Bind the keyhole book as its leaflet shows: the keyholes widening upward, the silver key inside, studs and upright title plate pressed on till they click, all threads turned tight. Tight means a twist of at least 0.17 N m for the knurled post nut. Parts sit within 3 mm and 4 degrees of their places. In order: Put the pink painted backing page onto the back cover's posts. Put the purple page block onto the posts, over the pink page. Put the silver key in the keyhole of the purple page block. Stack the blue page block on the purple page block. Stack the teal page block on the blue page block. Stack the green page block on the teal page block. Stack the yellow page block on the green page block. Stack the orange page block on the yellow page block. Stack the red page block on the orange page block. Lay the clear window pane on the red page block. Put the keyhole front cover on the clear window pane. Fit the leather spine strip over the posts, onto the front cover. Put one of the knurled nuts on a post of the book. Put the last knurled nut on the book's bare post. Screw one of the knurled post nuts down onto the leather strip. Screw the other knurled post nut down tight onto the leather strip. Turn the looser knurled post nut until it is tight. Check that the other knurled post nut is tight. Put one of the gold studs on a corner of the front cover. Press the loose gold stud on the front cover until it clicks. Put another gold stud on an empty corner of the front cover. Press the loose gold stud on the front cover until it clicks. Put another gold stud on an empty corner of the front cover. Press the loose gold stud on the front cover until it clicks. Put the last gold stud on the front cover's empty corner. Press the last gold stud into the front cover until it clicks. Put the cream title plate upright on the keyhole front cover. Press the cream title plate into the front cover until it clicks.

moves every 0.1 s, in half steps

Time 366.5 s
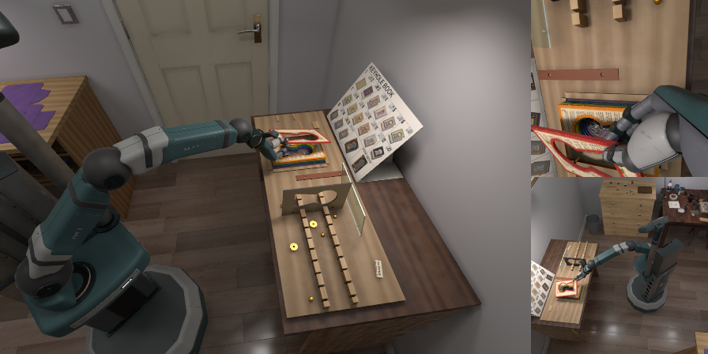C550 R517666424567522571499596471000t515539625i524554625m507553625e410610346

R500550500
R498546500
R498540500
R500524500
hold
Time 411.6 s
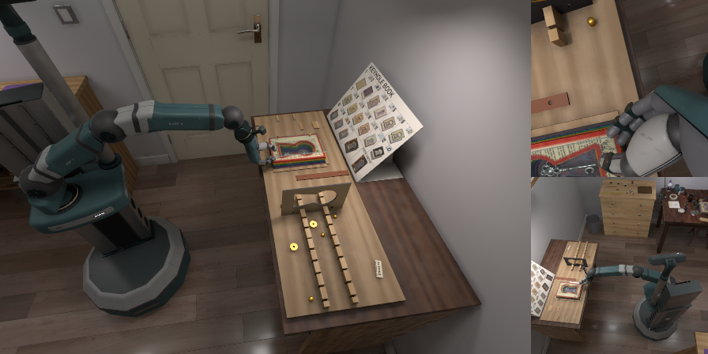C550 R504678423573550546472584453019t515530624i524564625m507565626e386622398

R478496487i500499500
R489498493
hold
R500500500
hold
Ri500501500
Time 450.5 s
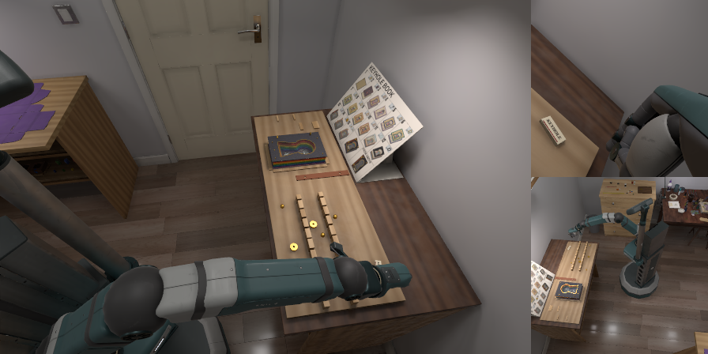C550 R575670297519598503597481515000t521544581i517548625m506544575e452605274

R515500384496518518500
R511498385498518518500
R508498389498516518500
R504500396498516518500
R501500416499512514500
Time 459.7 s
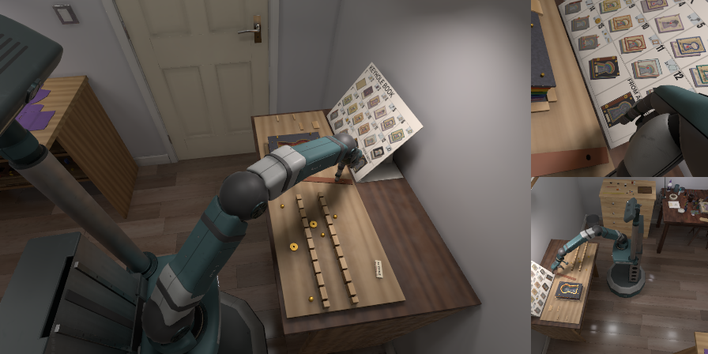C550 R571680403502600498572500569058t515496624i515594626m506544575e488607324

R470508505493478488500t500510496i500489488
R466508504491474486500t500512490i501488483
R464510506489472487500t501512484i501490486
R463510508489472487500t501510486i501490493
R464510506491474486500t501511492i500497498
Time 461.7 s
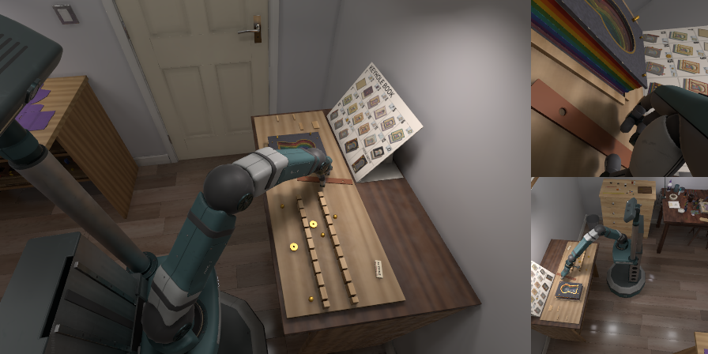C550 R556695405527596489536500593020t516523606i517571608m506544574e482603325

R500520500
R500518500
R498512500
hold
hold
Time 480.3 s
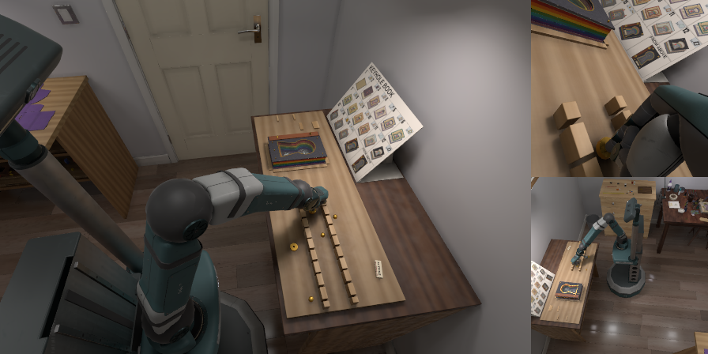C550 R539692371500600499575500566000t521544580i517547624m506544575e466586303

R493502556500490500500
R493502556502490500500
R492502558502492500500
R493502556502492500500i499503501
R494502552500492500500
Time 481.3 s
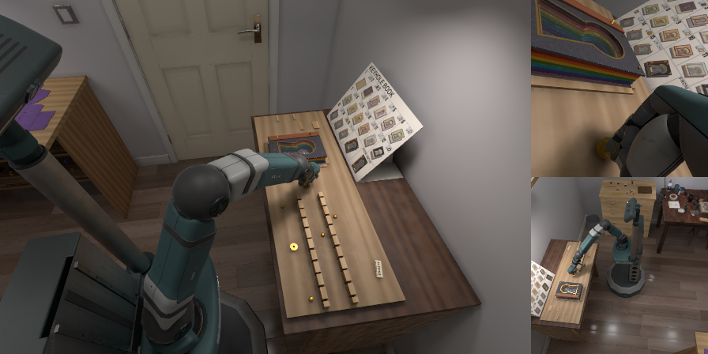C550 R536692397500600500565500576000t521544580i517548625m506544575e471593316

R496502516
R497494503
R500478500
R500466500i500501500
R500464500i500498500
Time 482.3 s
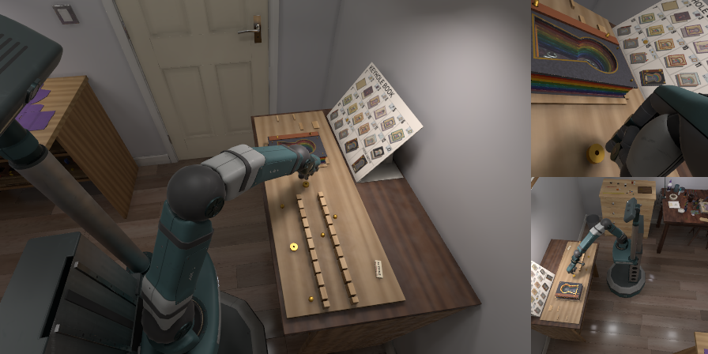C550 R536684398500600500565500576000t521544580i517547624m506544575e470591314

R522492460498508501500
R535490438495512505500
R545492422492516506500
R552494412491520510500
R551498405489520512500
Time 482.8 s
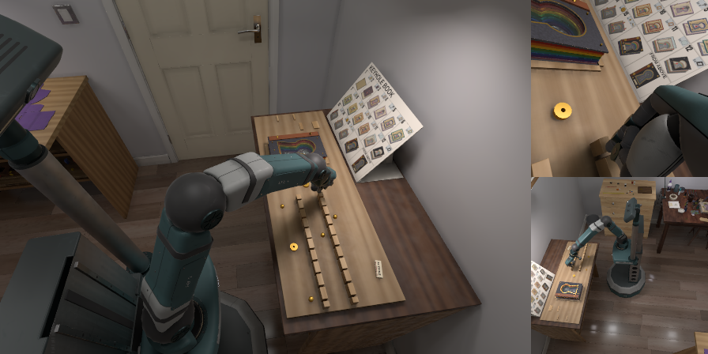C550 R546682379493600495575508566000t521544580i517547624m506544575e471589308

R549500407489520512500
R544500412491518512500
R534500426491516510500
R523500446494510507500
R513500470497506503500
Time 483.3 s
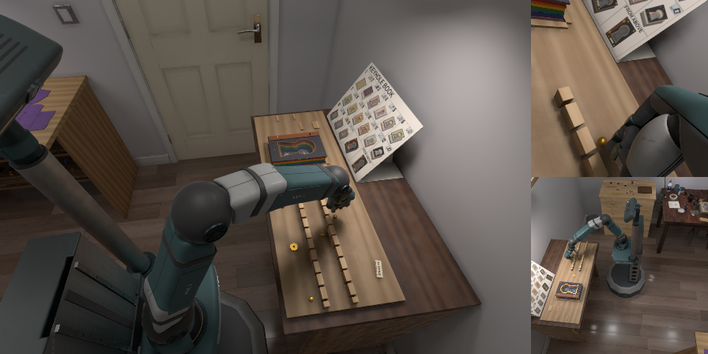C550 R554682361484598490582519554000t521544580i517547624m506544575e474589304

hold
hold
hold
hold
hold
R502514500
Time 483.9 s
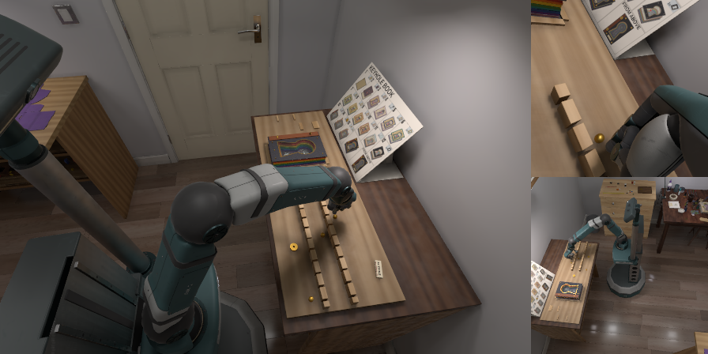C550 R555682361484598489582520554000t521544580i517547624m506544575e474589303

R502528500
R500532500
R500528500500498500500
R500524500
R500524500
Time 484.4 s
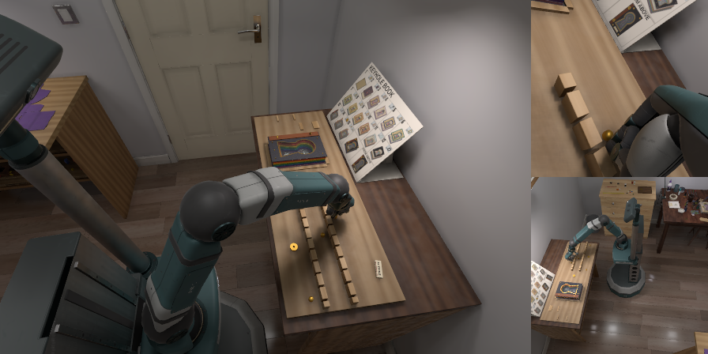C550 R555690361484598489582520554000t521544580i517547624m506544575e477591305

R500522500500500500500
R500520500
R501512504
R506504510
R511500513
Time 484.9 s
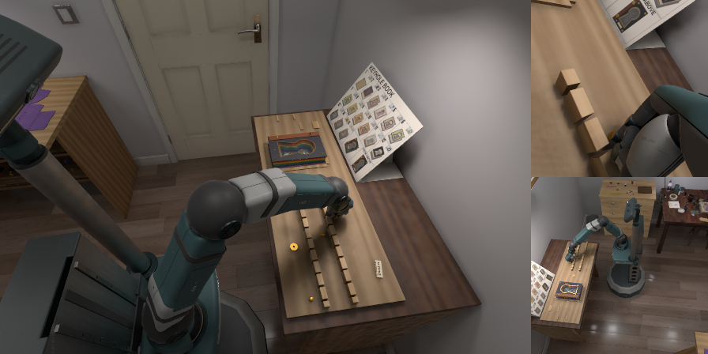C550 R556694362483598489582520554000t521544580i517547624m506544575e479592307

R520500513
R522500513
R523500514
R523500516
R523500516
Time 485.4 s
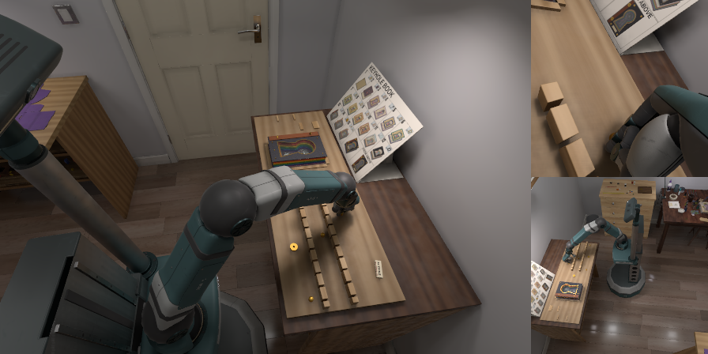C550 R562694366483598489582520554000t521544580i517547624m506544575e483596309

R518500512
R513500507
R507500504
hold
R495500497
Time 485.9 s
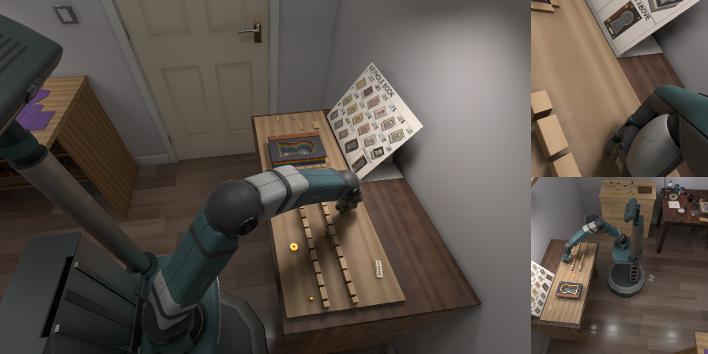C550 R564694368483598489582520554000t521544580i517547624m506544575e486598311

R491498494
R493484496
R499470498
R500458500
R500452500
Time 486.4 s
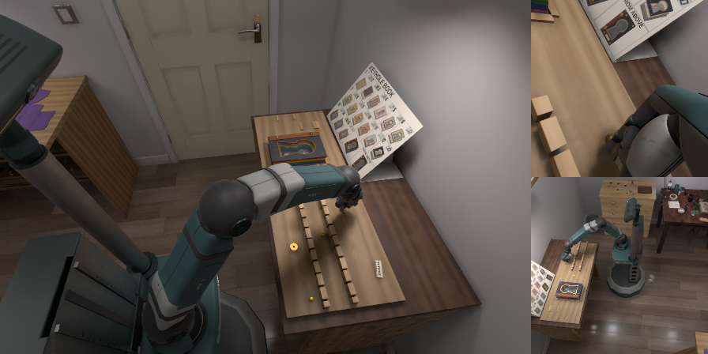C550 R563687367484598489582520554000t521544580i517547624m506544575e483595309

R500456500
R500468500
R500482500
hold
hold
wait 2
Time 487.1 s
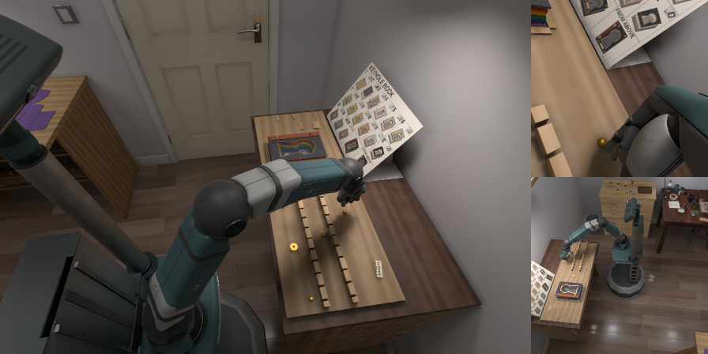C550 R563681367484598489582520554000t521544580i517547624m506544575e481594308

hold
Rt500500508i499510503
Rt498492529i497528505
Rt496468542i497542503
Rt495451533i499546497
Rt497453513i501532495
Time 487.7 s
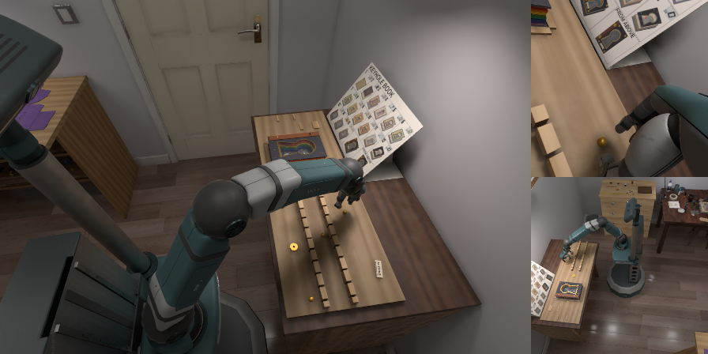C550 R563681367484598489582520554036t517516624i514589628m506544575e481594308

Rt499474500
Rt500489497
hold
R499500504500498500500t500508501i500495502
R490502518500496498500t500515500i500489501
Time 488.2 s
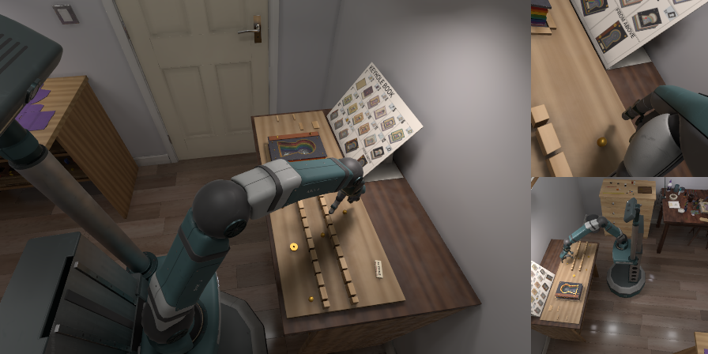C550 R563681367484598489581520555068t516491623i516604624m506544575e481594308

R475506535503492495500t500516496i500489501
R460510556506486491500t499513490i499488495
R448512572507482489500t500512484i499488488
R438514580509482490500t501510487i501487483
R432514580511482490500t501508492i502490487
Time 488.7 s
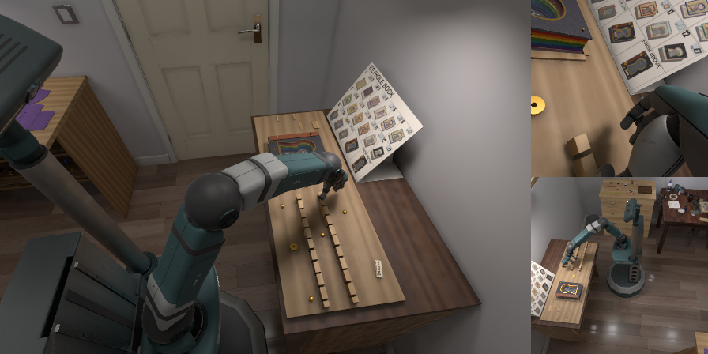C550 R552684382492599492575511565032t516515609i515580614m506544575e476593312

R430514578511482490500t500503497i501492494
R434512571508482492500t500504499i500497499
R444510555508486494500t500501500i500499500m500500499
R460506538505490495500t500504499i500498499m500500498
R476504521t500499500i500499500m500500499
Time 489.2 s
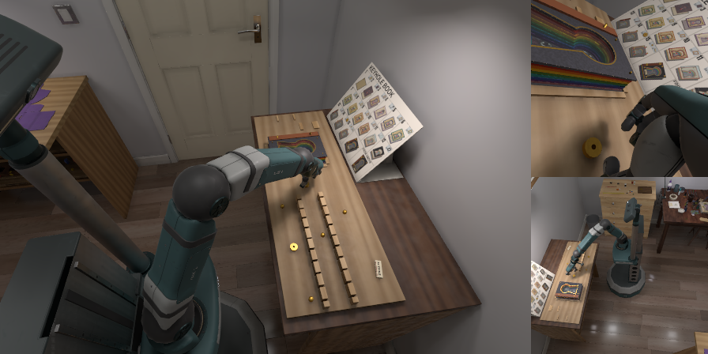C550 R538687398500600499565501576023t516520606i516573607m506544574e471592316

Rt500501500i501497500m500500499
R498500501502500500500i500499500m500500501
Ri500498500
R500500500500500500500i499501500
R500500500i500501500
hold
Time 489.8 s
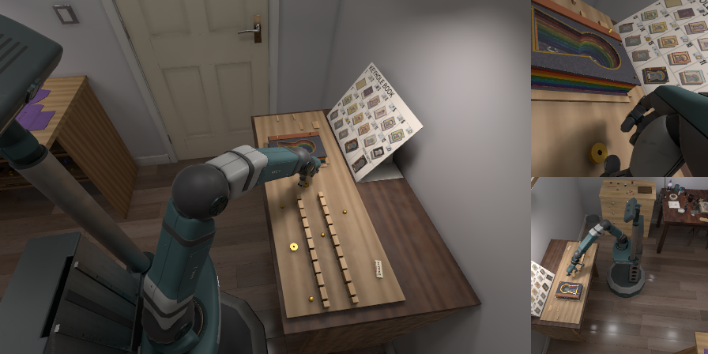C550 R537687399500600500565500576021t516522606i517572607m506544574e471593316

R500510500
R500528500
R500538500
R500538500
R500534500
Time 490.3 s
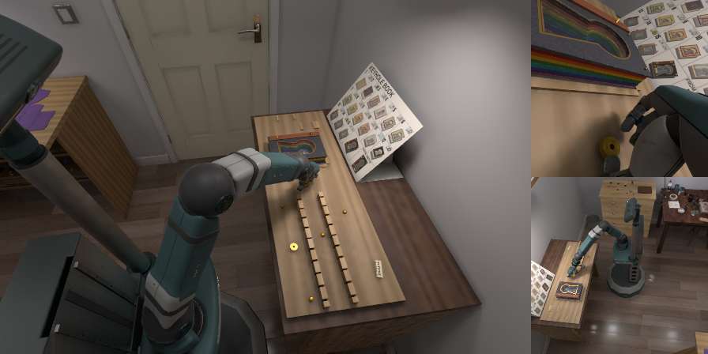C550 R537695399500600499565500576021t516522606i517572607m506544574e473594318

R500528500
R500518500
R500508500
hold
hold
Rt501505500i501495500
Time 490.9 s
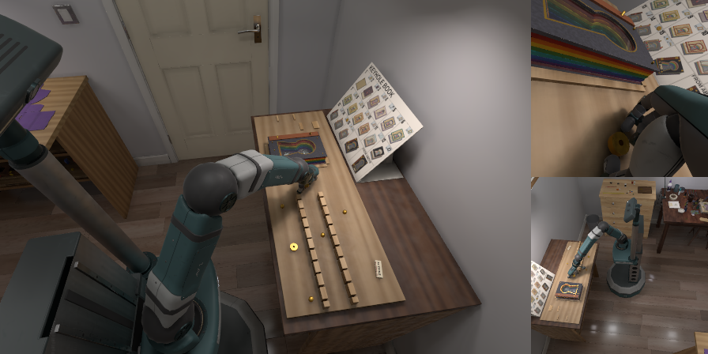C550 R537698399500600500565500576021t516522606i517572607m506544574e474596320

hold
Ri500495500
Rt500502500i500495500
Ri500495500
Rt500502500i500495500
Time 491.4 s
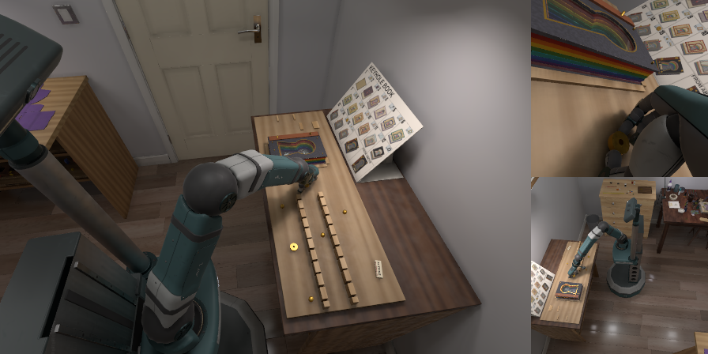C550 R537698399500600500565500576012t517527606i518564608m506544574e474596320

Rt500503500i500500501
Rt500501499i500499499
Rt501502498i501497498m500500497
Ri501496498
Rt501504499i501495498m500500497
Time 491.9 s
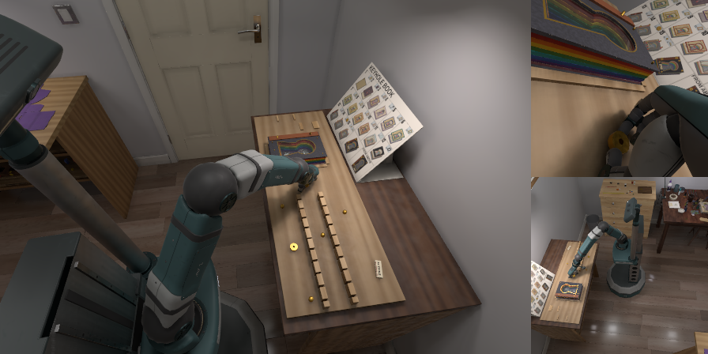C550 R537698399500600500565500576010t518528606i518563607m506544571e474596320

Rm500500497
Rm500500497
Rm500500497
Rt499503499m500500497
R500496500
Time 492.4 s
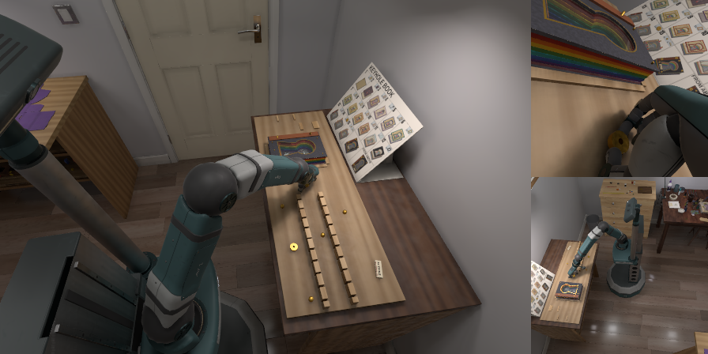C550 R537698399500600500565500576009t518529607i518563607m506544567e474596320

R500486500m500500497
R500478500
R500472500m500500497
R496466509500498500500
R490458524500496500500
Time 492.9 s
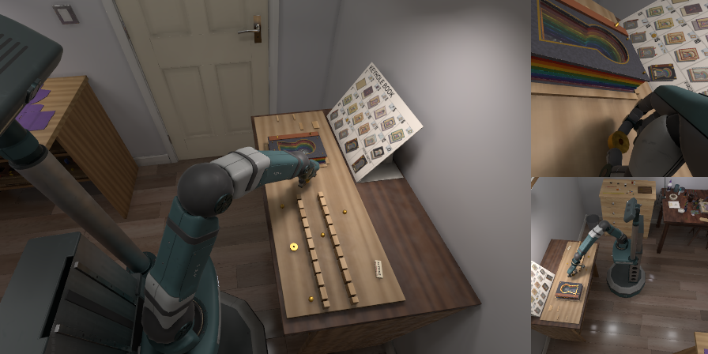C550 R536691401500600500564500577009t517529607i518563607m506544563e473594318

R481456547500492500500
R471460571500488502500
R462464583498486501500
R457464586500484502500
R453464583500484500500
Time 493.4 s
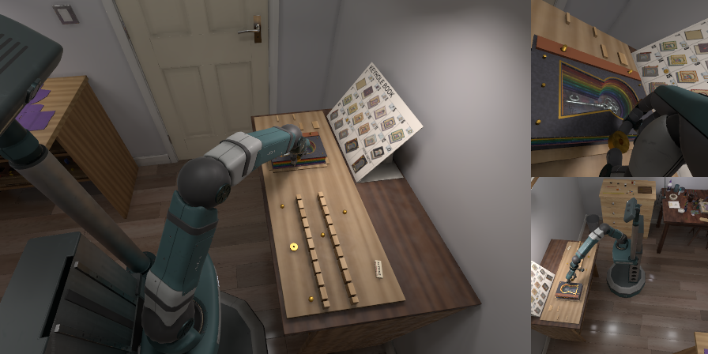C550 R529682418499600498556502583009t517529607i518563607m506544563e471597324

R451466585500486500500
R451472587500486500500
R450478589500486500500
R453488585502488500500
R457496584504488499500
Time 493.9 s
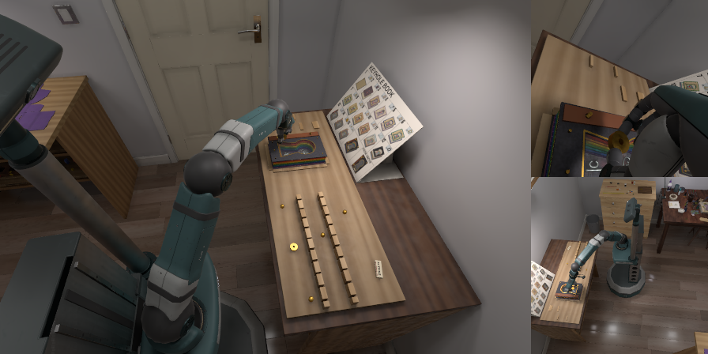C550 R515675442499600498543502590009t517529607i518563607m506544563e469605336

R464502572504490499500
R473502555502492499500
R482502533
R492500515
R497498503502500500500
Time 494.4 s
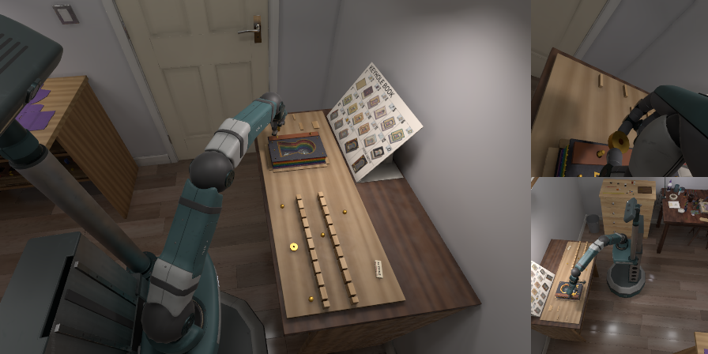C550 R511675453500600499539501592009t517529607i518563607m506544563e469613344

hold
hold
R500516498
R500532498502500500500
R500536498
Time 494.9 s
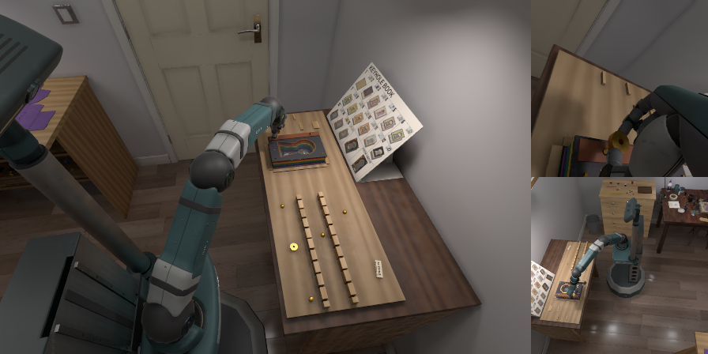C550 R510680453500600500539500592009t517529607i518563607m506544563e469613344

R500528498
R500520498500500500500
R500516498
hold
hold
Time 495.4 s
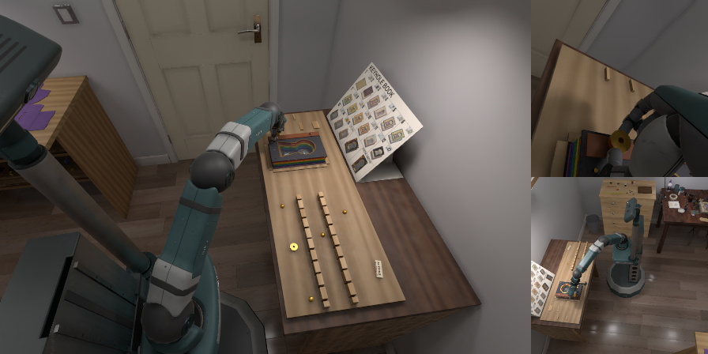C550 R510683452500600501539499592009t517530606i518563607m506544563e469613344

hold
R502494499
R502482499t501502498i500496500m500501500
R500472500
R498468500
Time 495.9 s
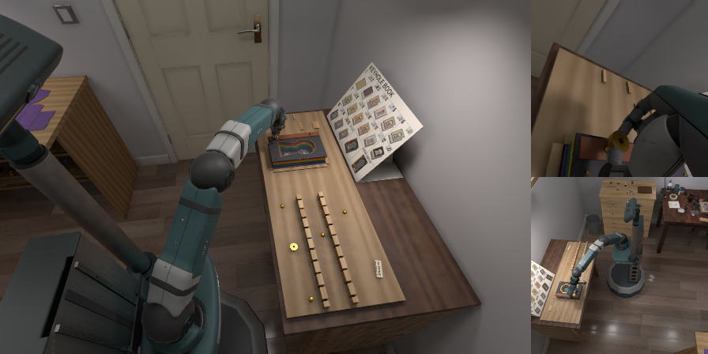C550 R511679452500600500539500592009t518530606i518564608m506545563e469613344

R500474500
R500482500
R500490500
hold
hold
hold
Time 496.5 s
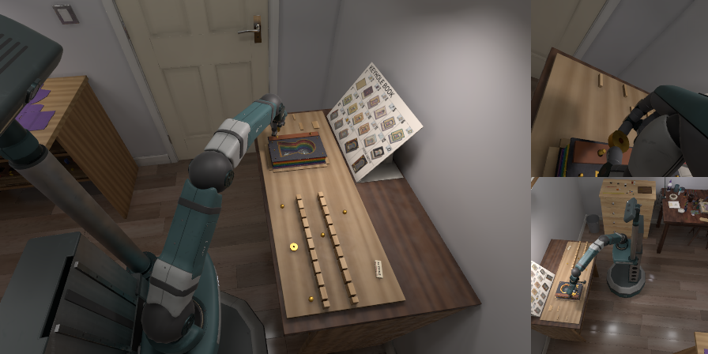C550 R511676452500600500539500592009t518530606i518564608m506545563e468612344

R500516498t500501499i501494497
R500532498
R502534499
R502524500
R500520500
